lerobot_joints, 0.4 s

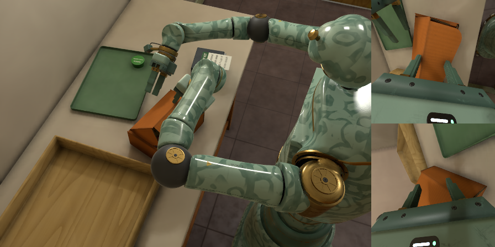R joints 80 20 -74 54 -78 72 -1, 624 -20 119, 3 83 -56, -1 -56 -83, 62. L joints 108 25 -95 114 -133 96 -40, 474 41 180, 37 -9 -92, -91 18 -38, 58. Torso joints 321. Base. Camera 180 672 1071, 24 -53 -82, -91 -42 0
{"right_j1.pos": 79.8, "right_j2.pos": 20.0, "right_j3.pos": -73.7, "right_j4.pos": 54.1, "right_j5.pos": -77.6, "right_j6.pos": 71.6, "right_j7.pos": -1.2, "right_grip.pos": 57, "left_j1.pos": 107.9, "left_j2.pos": 24.6, "left_j3.pos": -95.1, "left_j4.pos": 113.8, "left_j5.pos": -133.0, "left_j6.pos": 96.3, "left_j7.pos": -39.7, "left_grip.pos": 53, "t1.pos": 321.2, "forward.pos": 0.0, "left.pos": 0.0, "turn_left.pos": 0.0}

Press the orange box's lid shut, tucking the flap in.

{"right_j1.pos": 79.6, "right_j2.pos": 19.5, "right_j3.pos": -73.8, "right_j4.pos": 53.9, "right_j5.pos": -77.8, "right_j6.pos": 70.9, "right_j7.pos": -0.8, "right_grip.pos": 57, "left_j1.pos": 107.9, "left_j2.pos": 24.6, "left_j3.pos": -95.2, "left_j4.pos": 113.7, "left_j5.pos": -133.2, "left_j6.pos": 96.2, "left_j7.pos": -39.6, "left_grip.pos": 53, "t1.pos": 321.2, "forward.pos": 0.0, "left.pos": 0.0, "turn_left.pos": 0.0}
